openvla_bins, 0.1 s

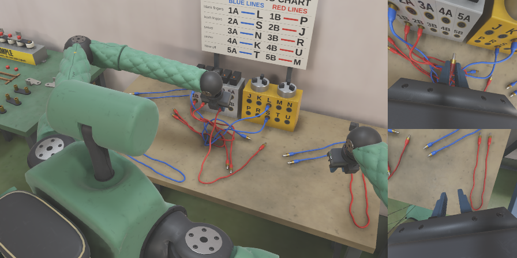R 458 124 1221, 2 42 91, 100 -4 0, 27. L 107 -86 1553, 24 36 90, 91 24 -33, 12. Base. Camera 1076, -3 -76 -65

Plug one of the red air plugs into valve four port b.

128 128 128 128 128 128 62 126 119 138 128 128 128 1 128 128 128
